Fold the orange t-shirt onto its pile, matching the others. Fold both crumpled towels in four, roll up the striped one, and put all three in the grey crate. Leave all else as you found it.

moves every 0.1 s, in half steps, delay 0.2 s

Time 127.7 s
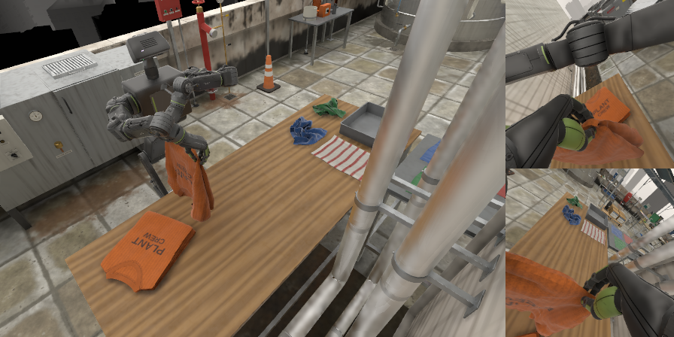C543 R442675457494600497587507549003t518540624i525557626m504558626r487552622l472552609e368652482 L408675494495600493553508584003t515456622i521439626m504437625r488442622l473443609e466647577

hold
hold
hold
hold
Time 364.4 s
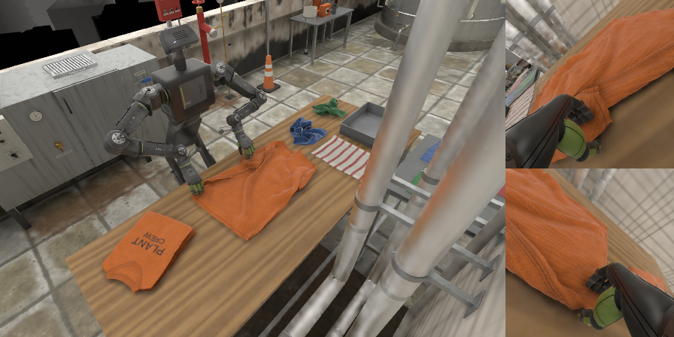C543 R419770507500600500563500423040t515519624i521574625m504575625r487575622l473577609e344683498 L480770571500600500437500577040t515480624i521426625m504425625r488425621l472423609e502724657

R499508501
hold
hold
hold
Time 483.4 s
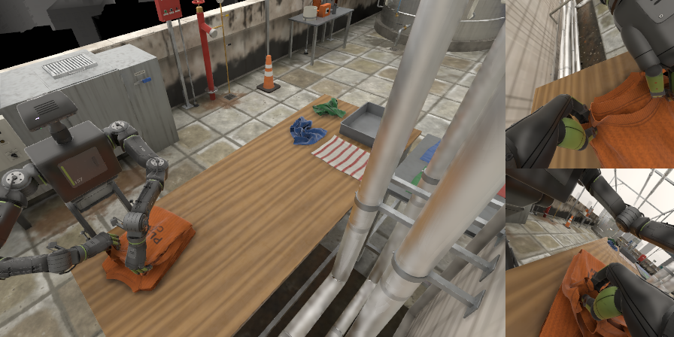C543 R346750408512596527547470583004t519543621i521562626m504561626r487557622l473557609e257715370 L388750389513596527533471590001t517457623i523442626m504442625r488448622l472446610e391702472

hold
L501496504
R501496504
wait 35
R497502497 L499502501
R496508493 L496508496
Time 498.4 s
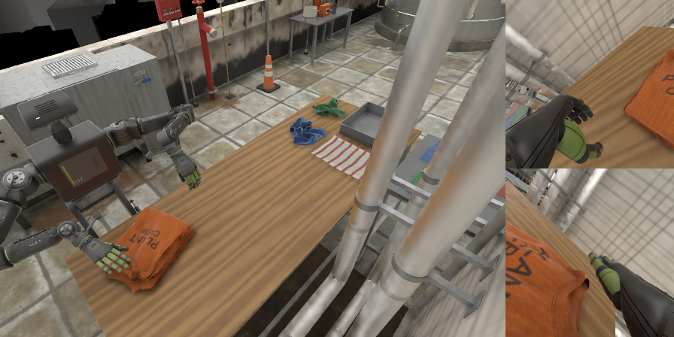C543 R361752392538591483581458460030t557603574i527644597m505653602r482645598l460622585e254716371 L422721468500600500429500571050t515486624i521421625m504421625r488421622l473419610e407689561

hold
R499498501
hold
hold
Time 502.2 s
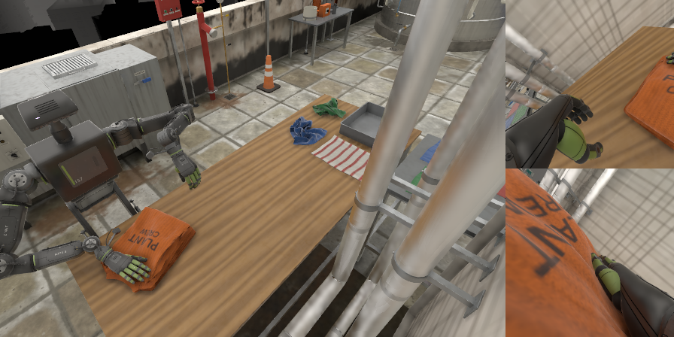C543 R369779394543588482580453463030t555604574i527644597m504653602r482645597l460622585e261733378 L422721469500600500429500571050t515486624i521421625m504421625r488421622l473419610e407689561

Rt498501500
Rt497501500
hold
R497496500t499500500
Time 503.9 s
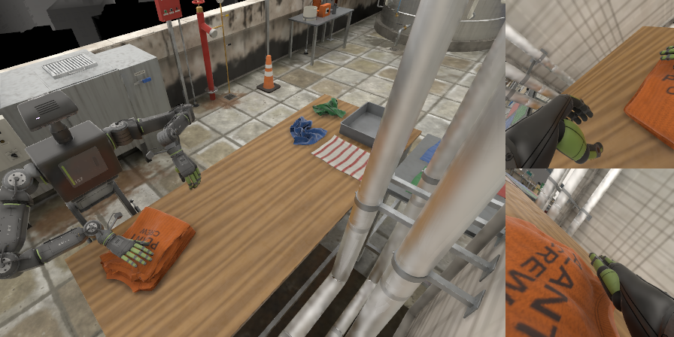C543 R375763407543588482581453463030t556604575i527644597m505654602r482645597l460622585e274731378 L422721469500600500429500571050t515486624i521421625m504421625r488421622l473419610e407689561

R524506556t497501500e552524531
R526508558e552522533
R523512552499500499500t499501500
R517516539t501500500
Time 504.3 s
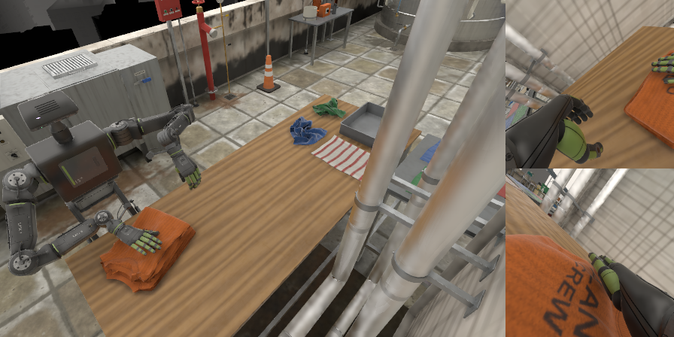C543 R381764419543588481580453463030t555604575i527644597m505654602r482645597l460622585e286736385 L422721469500600500429500571050t515486624i521421625m504421625r488421622l473419610e407689561

R510522526
R504532513t501500500
R500540503t502499500
R497538500t499500500e495510507
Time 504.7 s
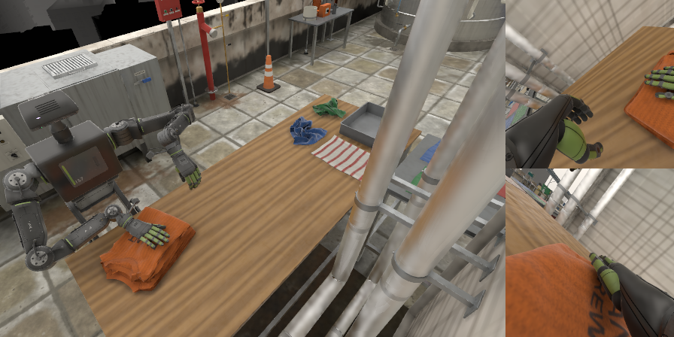C543 R385769427543588481580453463030t555604574i527644597m505654602r482645597l460622585e290740390 L422721469500600500429500571050t515486624i521421625m504421625r488421622l473419610e407689561

R497530500
R497514500t499500500
R497506500
Rt501500500
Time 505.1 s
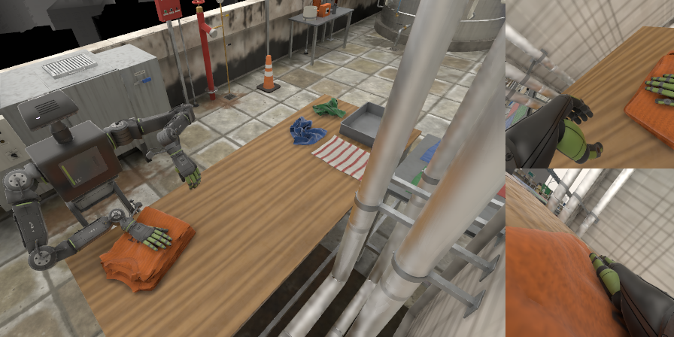C543 R385776427543588481580453463030t555604574i527644597m505654602r483645597l460623585e289742391 L422721469500600500429500571050t515486624i521421625m504421625r488421622l473419610e407689561

R497500500t501500500
Rt501500500
hold
R497494500
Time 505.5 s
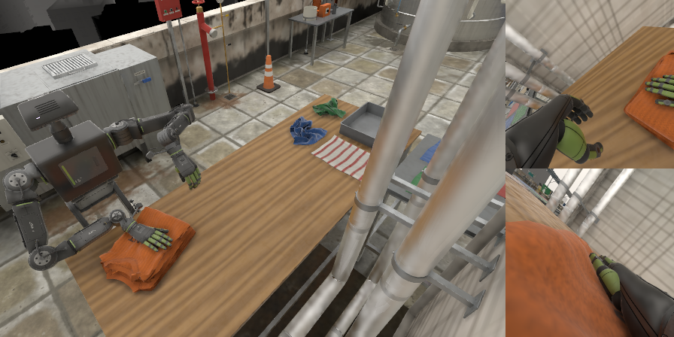C543 R385776427543588481580453463030t556604574i527644597m505654601r483645597l460623585e289742391 L422721469500600500429500571050t515486624i521421625m504421625r488421622l473419610e407689561

R497480500t502499500r499499501
R499462499
R500446500t499500500
R499440499e515476486
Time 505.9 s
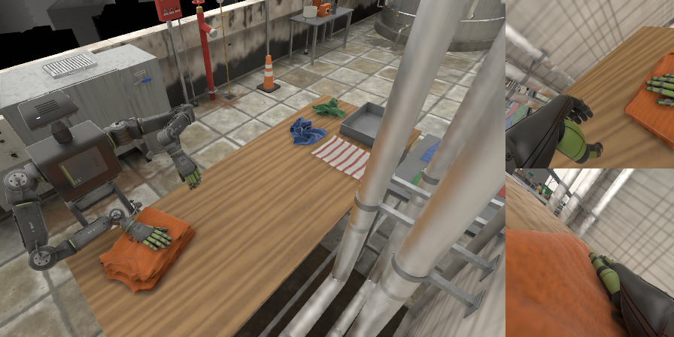C543 R385773427543588481580453463030t557603574i527644597m505654602r482645598l460623585e289741390 L422721469500600500429500571050t515486624i521421625m504421625r488421622l473419610e407689561

R495450494r501500500e511476485
R491460487
R485466478
R477468466
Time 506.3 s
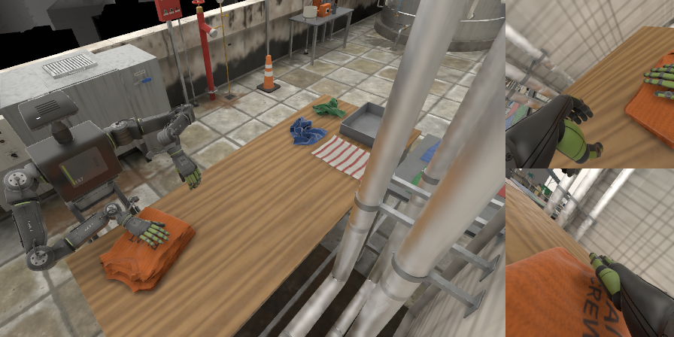C543 R384763426543588481580453463030t555604574i527644597m505654602r482644598l460623585e291738388 L422721469500600500429500571050t515486624i521421625m504421625r488421622l473419610e407689561

R471470456
R467474449e455470465
R463478439
R456482429
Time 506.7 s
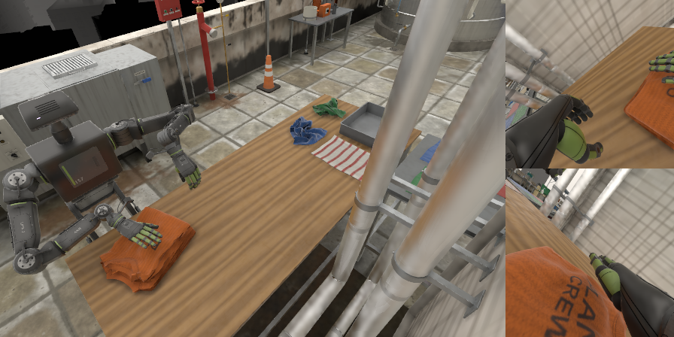C543 R379756417543588481580453464030t555604574i527644597m505654602r483644598l460623585e283732381 L422721469500600500429500571050t515486624i521421625m504421625r488421622l473419610e407689561

R451486423
R451488423e418462472
R458494436e430464480
R469496455
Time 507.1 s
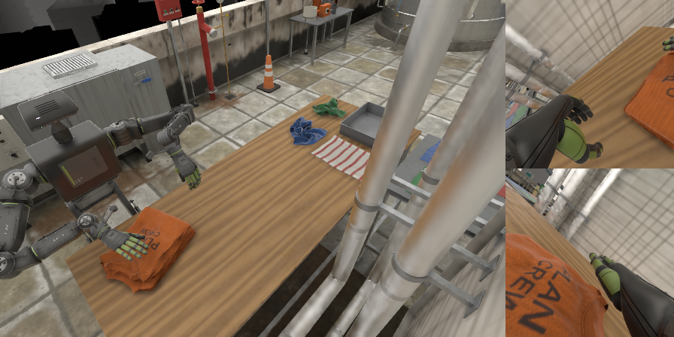C543 R369753400543588481580453464030t555604574i527644597m505654602r483644598l460623585e265724374 L422721469500600500429500571050t515486624i521421625m504421625r488421622l473419610e407689561

R484498477
hold
hold
R499498501
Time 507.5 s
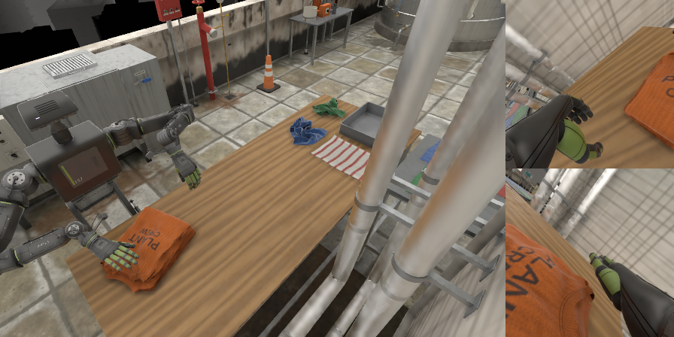C543 R365753394543588481580453464030t555604574i527644597m505654602r483644598l460623585e258721372 L422721469500600500429500571050t515486624i521421625m504421625r488421622l473419610e407689561

R494494500501502501500
R486484494504504504500
R474470486507508507500
R460456477509510513500
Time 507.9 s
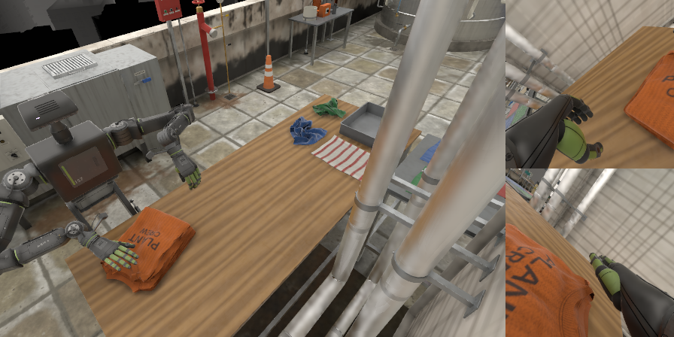C543 R364752394542589481581455462030t555604574i527644597m505654602r483644598l460623585e258720372 L422721469500600500429500571050t515486624i521421625m504421625r488421622l473419610e407689561

R450446475511512517500
R447442472512514519500
R447444472513514518500
R447444472513514518500
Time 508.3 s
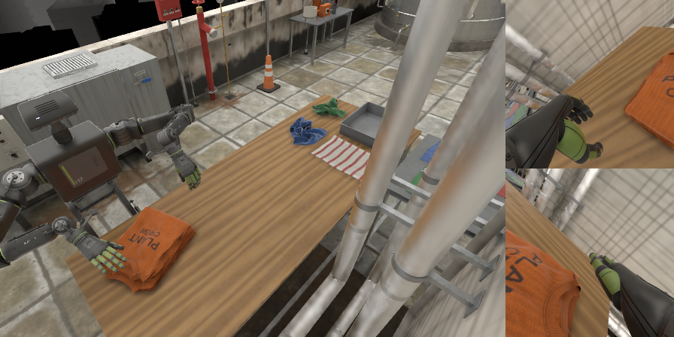C543 R354742389529595485581467452030t555604574i527644597m505654602r483644598l460623585e253710369 L422721469500600500429500571050t515486624i521421625m504421625r488421622l473419610e407689561

R447444472512514519500
R447444475512514519500e476452498
R447444475513514518500
R447444472513512518500
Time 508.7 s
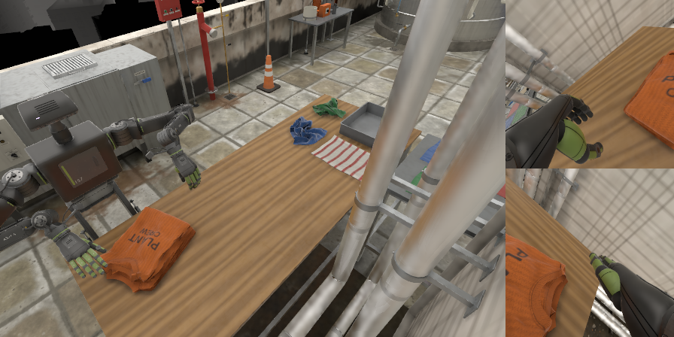C543 R342730383515599492579483441030t555604574i527644597m505654602r483644598l460623585e247700369 L422721469500600500429500571050t515486624i521421625m504421625r488421622l473419610e407689561

R450450475512512516500
R461458481509510513500
R472470487507506510500
R486484494
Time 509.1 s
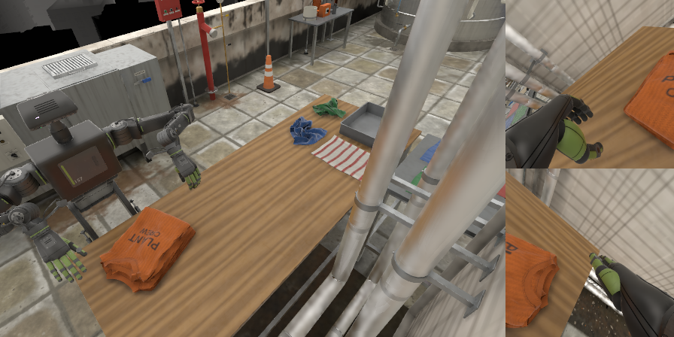C543 R332720377503600500575498433030t555604574i527644597m505654602r483644598l460623585e242694369 L422721469500600500429500571050t515486624i521421625m504421625r488421622l473419610e407689561

hold
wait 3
R499500501
hold
hold
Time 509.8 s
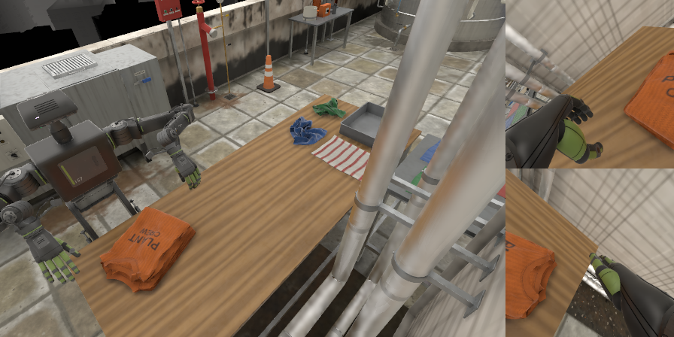C543 R330718376500600501574500433030t555604574i527644597m505654602r483644598l460623585e242693369 L422721469500600500429500571050t515486624i521421625m504421625r488421622l473419610e407689561

hold
Rt506497502i500497503m500499501
Rt521476515i498489511m500491509r500497503
Rt519447533i496475521m499480516r502488511l502497504
Rt492421545i495468523m499470518r503480516l506492509
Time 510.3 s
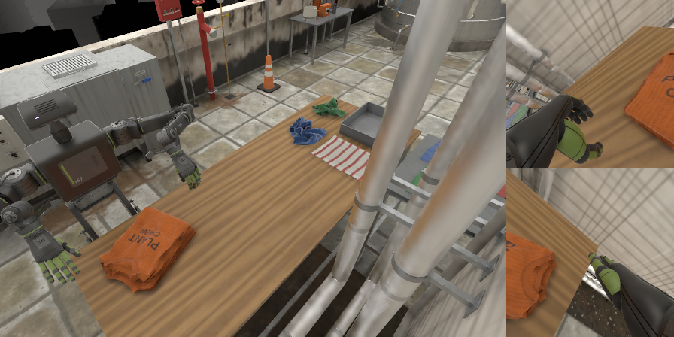C543 R330718376500600501574500433033t564598578i526639601m505651605r483644599l460623585e242693369 L422721469500600500429500571050t515486624i521421625m504421625r488421622l473419610e407689561

Rt447412534i497477514m500470513r504476516l510486514
Rt447437516i498487506m500474507r503476512l509486512
R499498501t462467501i499495502l505490508
Rt485486497r501491503
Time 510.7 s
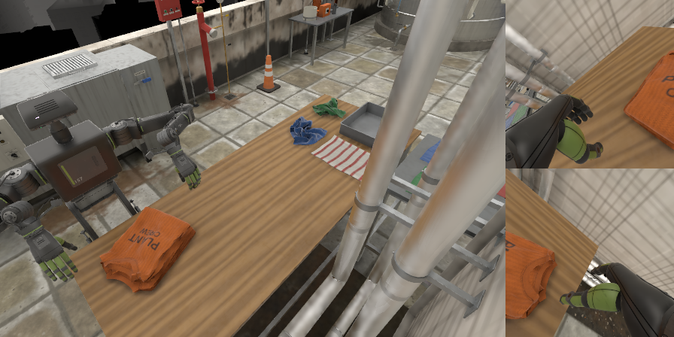C543 R330718376500600501574500433095t532501626i521608623m504613624r487616618l470609599e242693369 L422721469500600500429500571050t515486624i521421625m504421625r488421622l473419610e407689561

hold
Rt496497499l501500500
B500501500
B500504500
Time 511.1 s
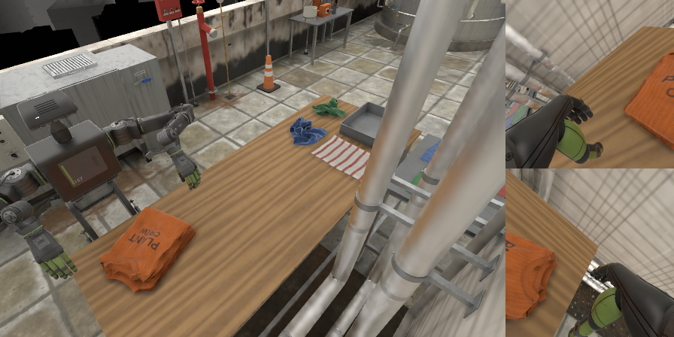C543 R330718376500600501574500433096t517488623i521606624m504607625r488607621l471604602e242693369 L422721469500600500429500571050t515486624i521421625m504421625r488421622l473419610e407689561

R500498503 B500508500
B499511500
B499514500
B499518500
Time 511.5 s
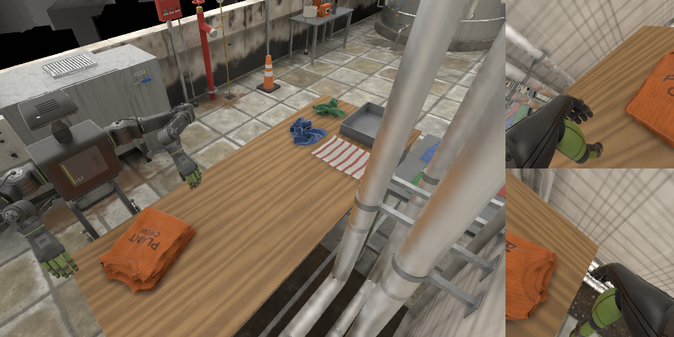C543 R331719378501600501574500433096t515487623i521606624m504607625r488607621l472605602e243693370 L423721470500600500429500571050t515486624i521421625m504421625r488421622l473419610e408689562

B499521499
B499524499
B499527500
B499531500
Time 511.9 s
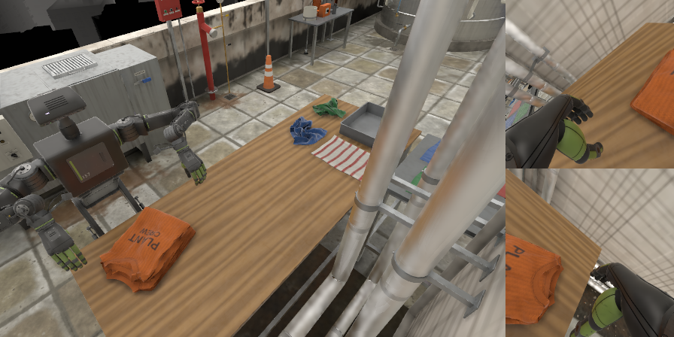C543 R336718384500600501574500433096t515487623i521606624m504607625r488607621l472605602e248693376 L428721476500600500429500571050t515486624i521421625m504421625r488421622l473419610e413689568

B499534499
B498537499
B498539500
B498542500
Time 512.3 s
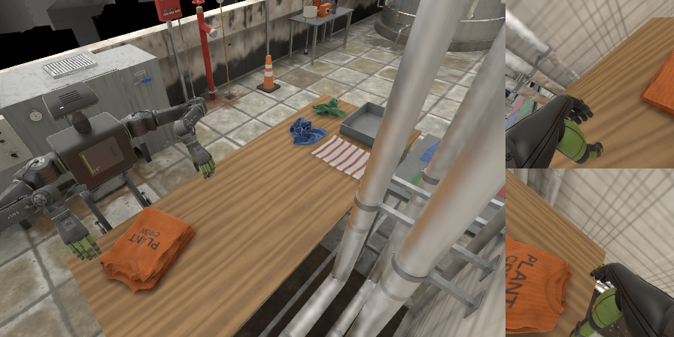C543 R345718395500600501574500432096t515487623i521606624m504607625r488607621l472605602e256693386 L437721487500600500430500571050t515486624i521421625m504421625r488421622l473419610e422689578

B498545499
B498548499
B498550499
B498553499
